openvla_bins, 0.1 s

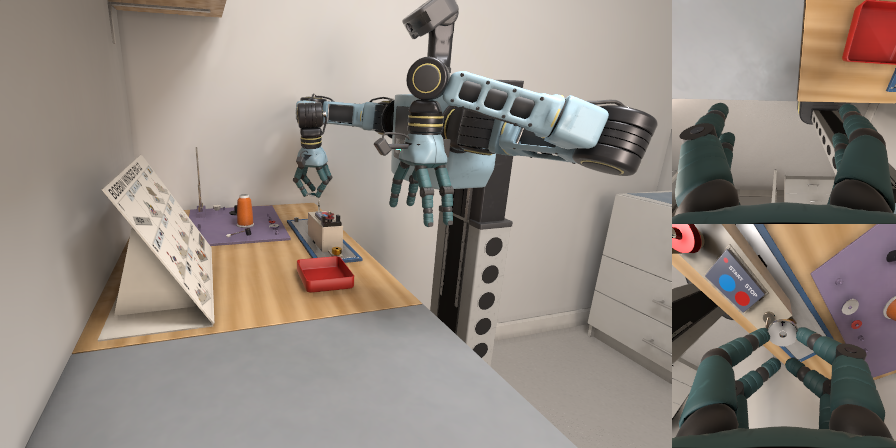R -66 -100 1231, 2 90 44, -95 -12 30, 24, tips 18 -21 131, 19 20 131, -19 9 128, -19 -11 128. L 150 -28 749, -2 96 29, -31 -28 91, 112, tips 19 66 131, 19 -66 131, -19 -66 131, -19 66 131. Base. Camera 406, 2 -96 -29

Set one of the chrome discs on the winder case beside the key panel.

129 133 129 128 126 128 22 128 128 128 128 128 128 128 128 128 128 128 128 128 128 128 128 128 128 255 128 128 128 128 128 128 128 128 128 128 128 128 128 128 128
